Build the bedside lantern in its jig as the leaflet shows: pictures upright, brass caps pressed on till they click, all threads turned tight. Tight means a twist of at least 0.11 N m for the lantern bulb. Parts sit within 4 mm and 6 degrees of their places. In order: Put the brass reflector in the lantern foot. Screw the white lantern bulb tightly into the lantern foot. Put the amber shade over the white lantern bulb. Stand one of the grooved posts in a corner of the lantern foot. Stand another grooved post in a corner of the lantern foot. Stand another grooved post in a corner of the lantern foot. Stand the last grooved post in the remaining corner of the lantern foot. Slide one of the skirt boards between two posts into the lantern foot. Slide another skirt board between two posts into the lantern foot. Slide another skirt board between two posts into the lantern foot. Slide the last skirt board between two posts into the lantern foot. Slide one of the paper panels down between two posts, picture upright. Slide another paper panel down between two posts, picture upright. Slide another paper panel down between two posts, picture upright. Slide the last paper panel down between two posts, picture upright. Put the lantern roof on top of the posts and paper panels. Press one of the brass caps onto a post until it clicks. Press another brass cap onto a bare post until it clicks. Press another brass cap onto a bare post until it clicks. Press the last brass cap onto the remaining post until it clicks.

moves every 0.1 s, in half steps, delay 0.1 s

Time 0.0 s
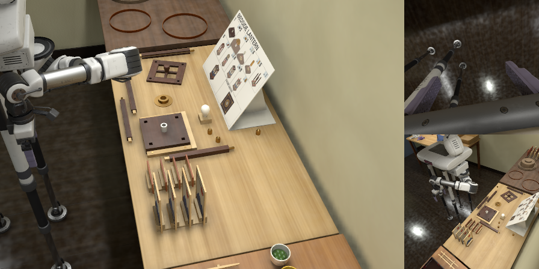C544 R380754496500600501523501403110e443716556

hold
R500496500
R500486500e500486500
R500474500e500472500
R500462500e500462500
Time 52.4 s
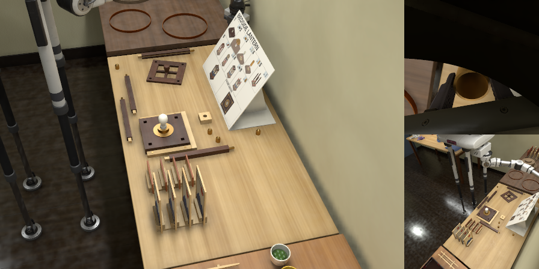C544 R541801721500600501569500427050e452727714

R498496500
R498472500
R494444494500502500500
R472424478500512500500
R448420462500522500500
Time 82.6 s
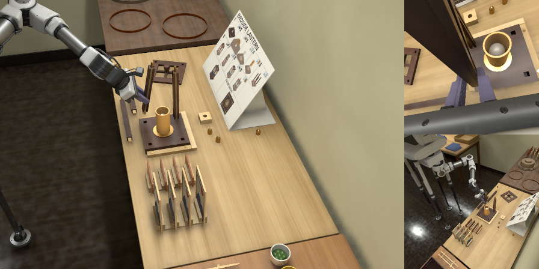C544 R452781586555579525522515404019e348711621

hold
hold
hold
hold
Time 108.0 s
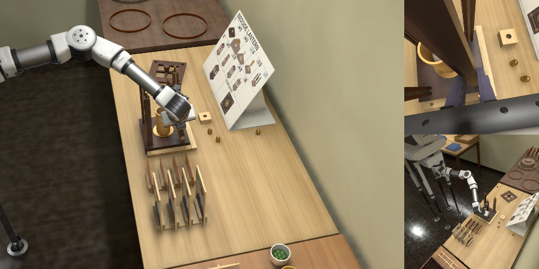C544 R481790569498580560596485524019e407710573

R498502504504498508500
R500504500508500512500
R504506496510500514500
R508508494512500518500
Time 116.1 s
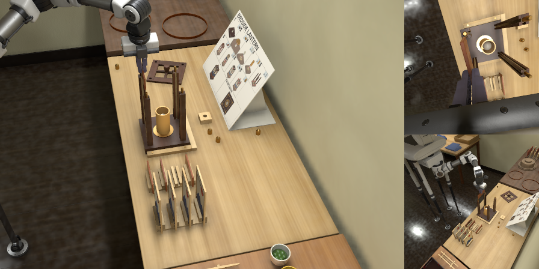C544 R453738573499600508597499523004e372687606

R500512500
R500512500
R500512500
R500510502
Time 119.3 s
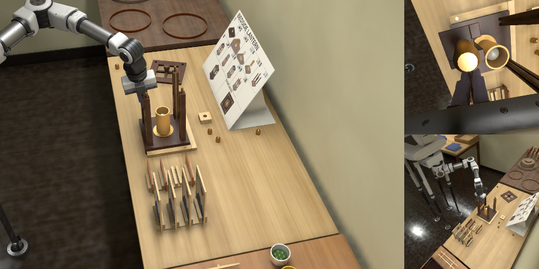C544 R453781573512599503597487522006e366711614

R502592500
R502574500
R502550500
R500532500502498498500
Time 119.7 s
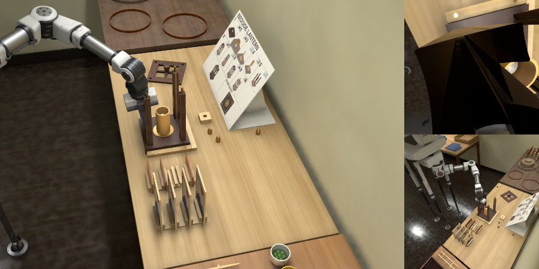C544 R453797573513599503597487522007e367719614

R502522502502500498513
R502512500
R500504500500500500500
hold
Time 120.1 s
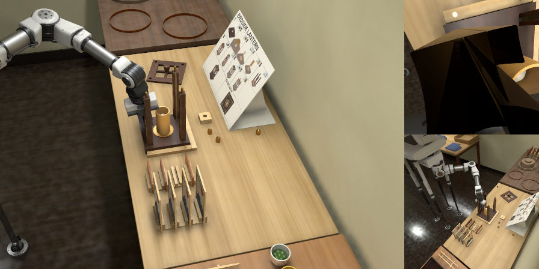C544 R453800573513599503597486522020e368720614

hold
hold
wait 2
R500470500
R500436500
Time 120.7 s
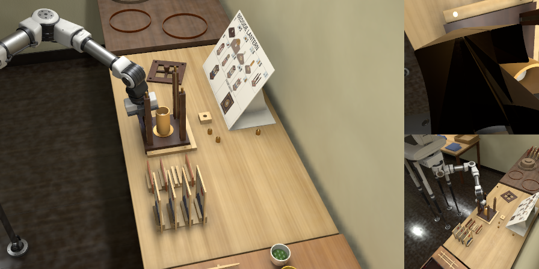C544 R453800573513599503597487522020e368719614

R498408500
R496396498
R490392494
R478402486498500502506
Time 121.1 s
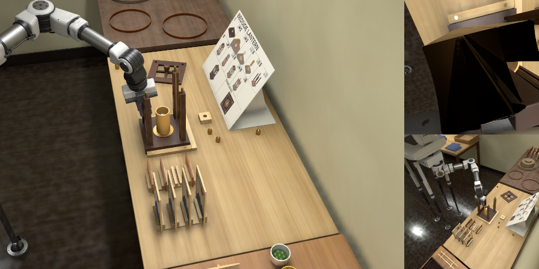C544 R452780573513599503596486523020e365708615

R446434464498500504500e476468506
R420466440498500506500
R430484416498500506500
R462494400498500508500
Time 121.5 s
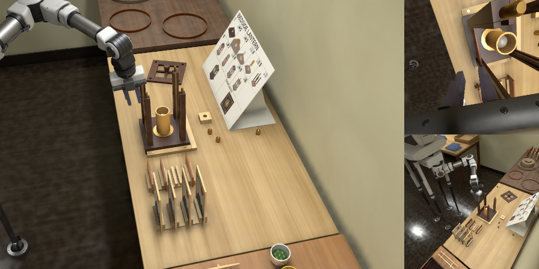C544 R440767564511599502597489523026e361702615

R510512396498500508500
R552530404498500508500
R574546416498500506500
R582552424498500506500
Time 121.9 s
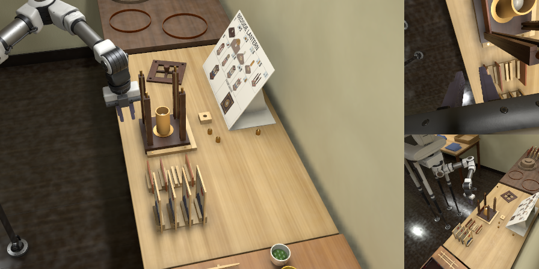C544 R445770543506600501597494523026e381704604

R584556430498500504500
R584556432498500504500
R576558436498498504500
R566558446
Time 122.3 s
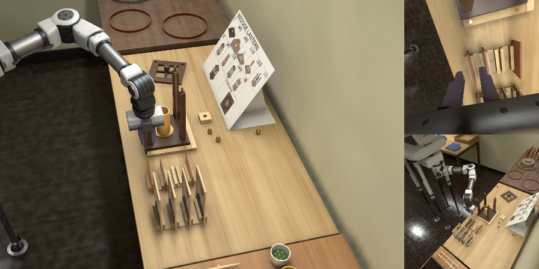C544 R462782527501600500597499523026e399712587

R542554468500500500500
R520548486
R506530498
R502510500
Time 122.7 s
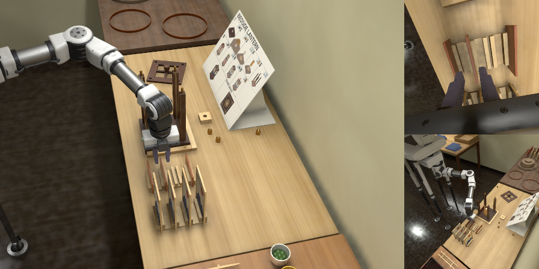C544 R470793521500600500597500523026e403718580

hold
hold
R502516502498500500500
R502534502498502500500
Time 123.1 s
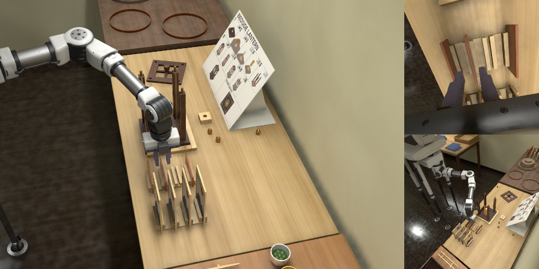C544 R470794521500600500597500523026e403718580

R500542500
R502540500
R502536500
R500532500500500500474
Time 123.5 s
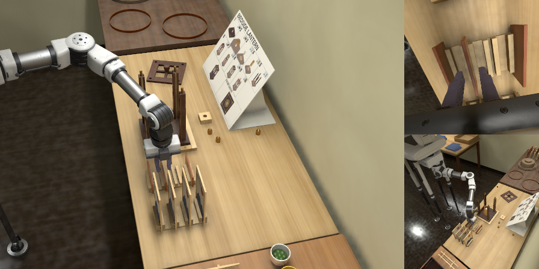C544 R470803521500600500597500522026e404723580

R500518500
R500506500
hold
hold
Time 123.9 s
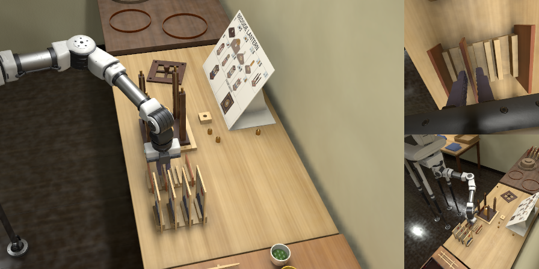C544 R470805521500600499597500522005e404724579

hold
R500496500
R500472500
R500444502500498500500
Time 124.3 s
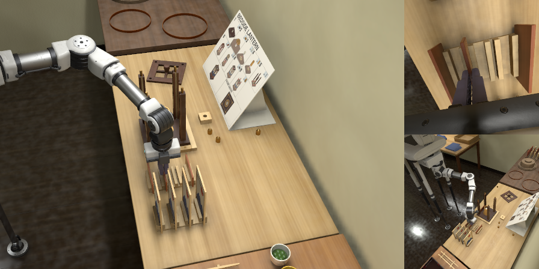C544 R470803521500600500597500523004e404723580

R500420506500486500500e494466512
R500406510502472500500
R500394516502456502500
R500386518502444504500
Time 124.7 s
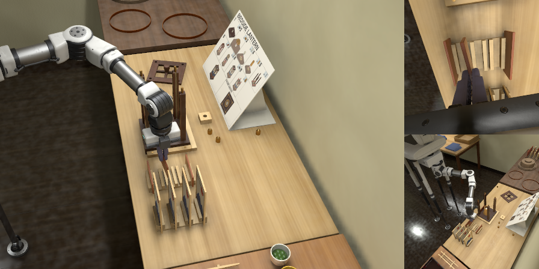C544 R470784523500600500591500542004e402713582

R500382522502438504500
R500382522502438502500
R500384524502436502500
R500390532502434504500
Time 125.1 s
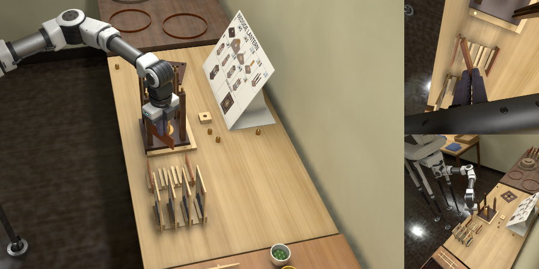C544 R471758528498600501562500579004e400699583

R502418562502432506500
R504446594502432504500
R506452606500434504500
R506444604500436504500
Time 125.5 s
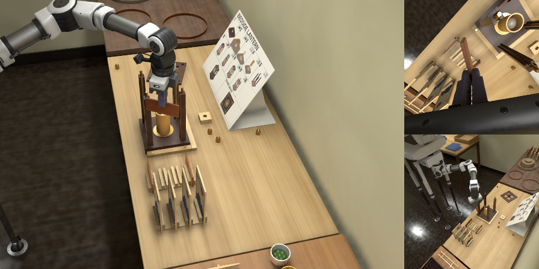C544 R471743546495600500516500599004e394691588

R506444594500440504500
R504458582500448502500
R504492554500468502500
R502520524500486502500
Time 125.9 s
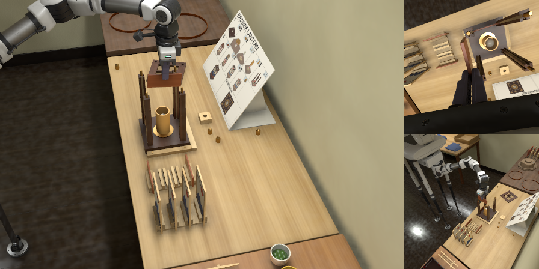C544 R472735563493600498479501598004e390688591

R502522506
R500508500
hold
hold
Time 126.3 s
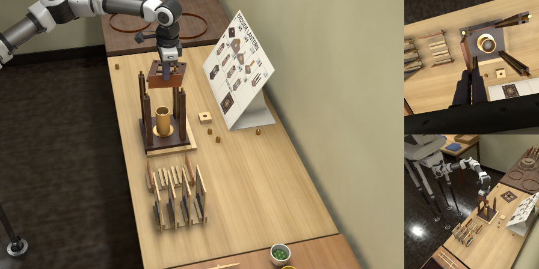C544 R472737564493600498477500597004e390689591

R500502500
R498504498502500500500
R496508496
R498510496
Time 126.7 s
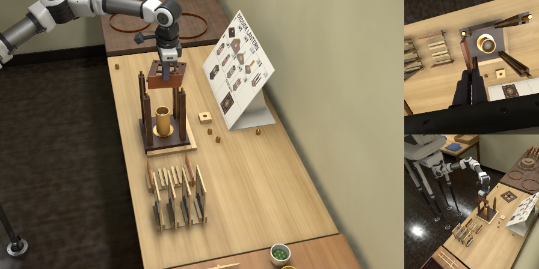C544 R472738563493600499477499597004e390689592

R500512500
R500512500
R500512500
R498510500
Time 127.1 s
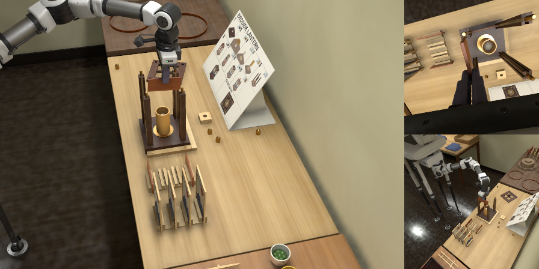C544 R472741563493600499477499597004e390690592

R498510500
R498510500
R500510500
R500510500
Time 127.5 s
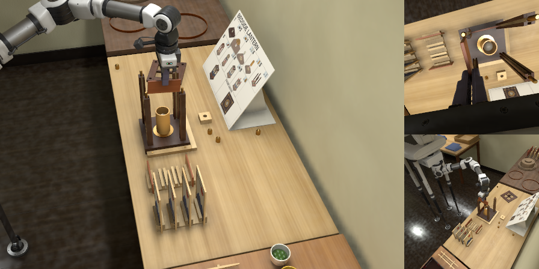C544 R471743563493600499477499597004e390691593

R500508500
R500508500
R500506500
R502504500
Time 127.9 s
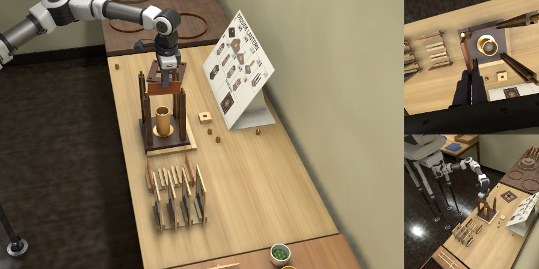C544 R471745563493600499477499597004e390692593

R506502502
R506504500
R502508500
R500508500
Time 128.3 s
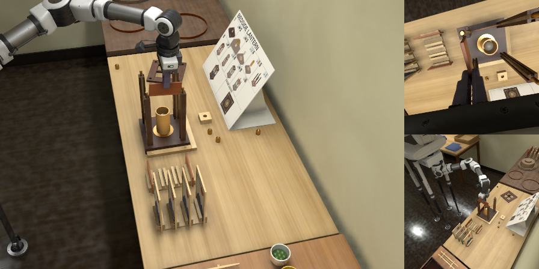C544 R472746563493600499477499597004e391692593

R498508500
R498508500500500498500
R496508498502500494500
R496506498
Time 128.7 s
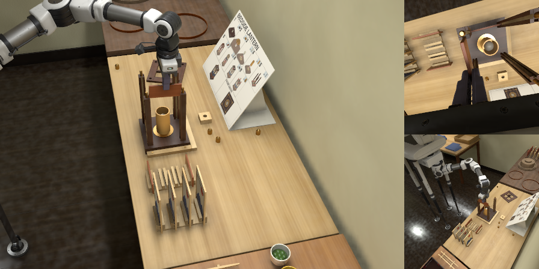C544 R472748563495600499477499597004e390693594

hold
hold
R498524500500500496508
R496550500504500492500
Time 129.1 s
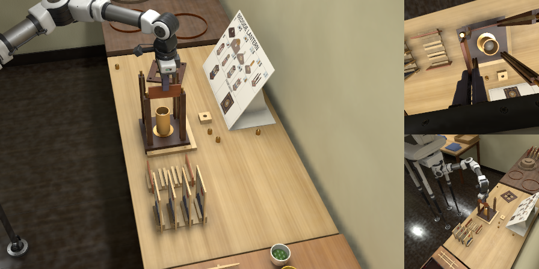C544 R471750563497600500477499597004e389693595

R498570502508500494500
R500578502514500498500
R502586500516500502500
R500590500516500504508
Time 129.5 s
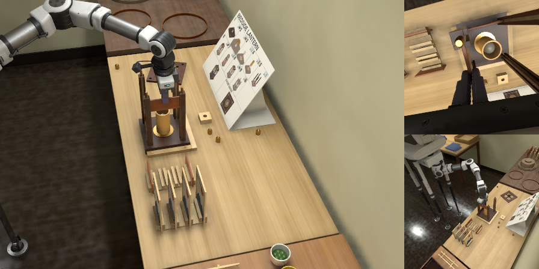C544 R471766563499600508477492597006e390699596

R500594502
R500596502504500500508
R502596502
R502592500
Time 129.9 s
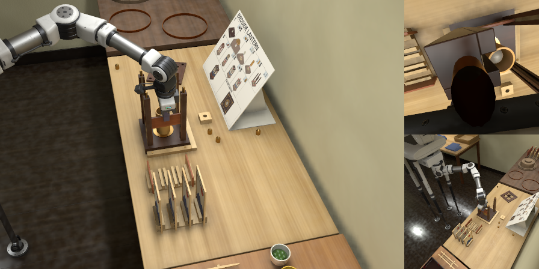C544 R471786563497599513478487597007e393708594

R500574500
R500552502
R500532502
R500522502502498500514
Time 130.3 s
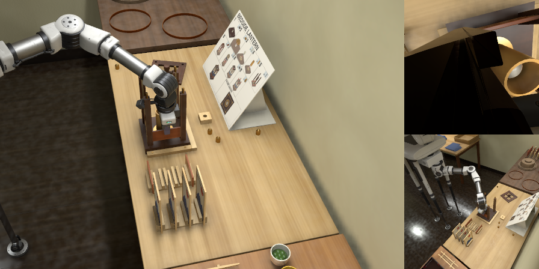C544 R471799563498599512478487597006e394715593

R500512500
hold
hold
R500500500
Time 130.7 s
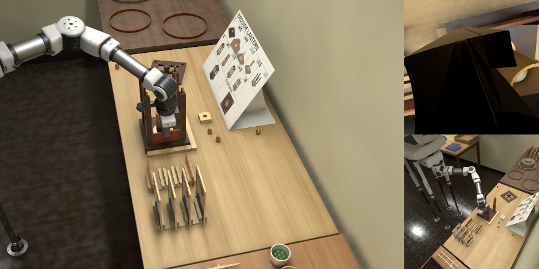C544 R471800563498599513477487596021e394715593

hold
hold
hold
R500466500
R500430500
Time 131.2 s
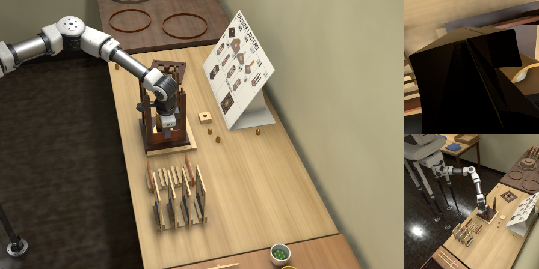C544 R471800563497599513477486596020e394714593

R500400502500502500500
R500388498498498502500
R508392484498486502500
R520408464498468500505
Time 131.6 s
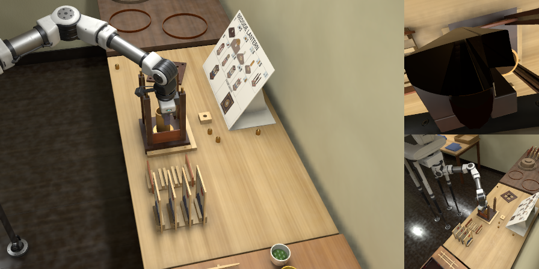C544 R471778563497599512475487596020e393702593

R538440434494438498500
R552472410492414498500
R558494398492404498500
R558508402494402496500
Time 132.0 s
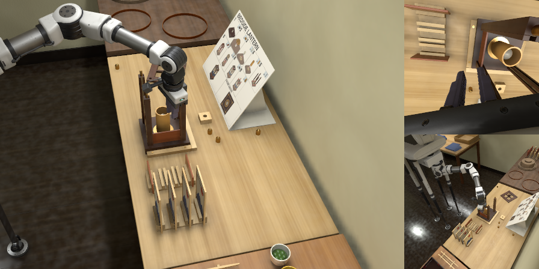C544 R480767547494600506432491572025e403701578

R548540422496402492500
R536574442498404492500
R526596460498410492500
R520596470498422492500
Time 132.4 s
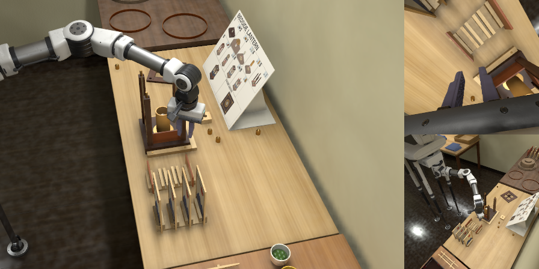C544 R490777531497600501400497509025e410709567

R512580484500450496500
R506560492500478498500
R502534500
hold
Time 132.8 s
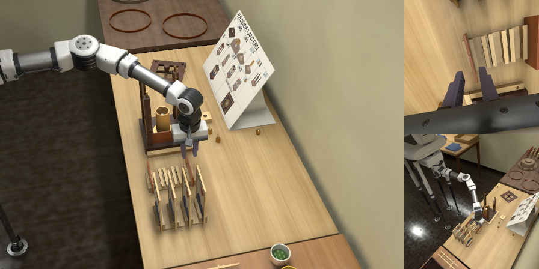C544 R492793528499600500403499478025e411715564

hold
hold
R500524496500500498500
R498548494500498498500
